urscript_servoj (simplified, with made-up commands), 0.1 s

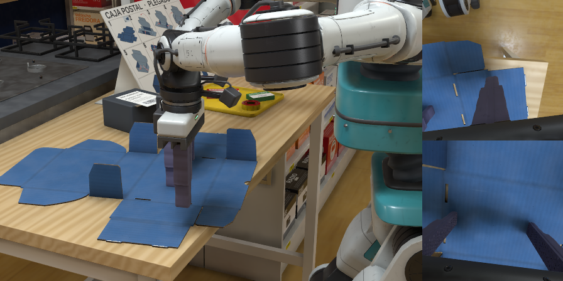R joints 89 1 -106 78 93 -75 77, 444 48 15, 0 0 -100, 0 100 0, 128. L joints 100 64 -111 121 88 -77 56, 380 276 58, 1 0 -100, 1 100 0, 0. Torso joints 335. Base. Camera 136 1190 533, 19 -91 -36, -98 -21 -1
right: servoj([1.5606, 0.0229, -1.8435, 1.3690, 1.6148, -1.3015, 1.3407])
right: rq_move(0)
left: servoj([1.7462, 1.1152, -1.9307, 2.1144, 1.5276, -1.3491, 0.9832])
left: rq_move(255)
set_torso([0.335])
set_base([0.000, 0.000, 0.0000])

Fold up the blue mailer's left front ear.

right: servoj([1.5337, 0.0160, -1.8623, 1.3508, 1.5998, -1.2766, 1.3341])
left: servoj([1.7217, 1.1850, -1.9628, 2.2217, 1.4658, -1.3329, 1.0302])
set_torso([0.332])
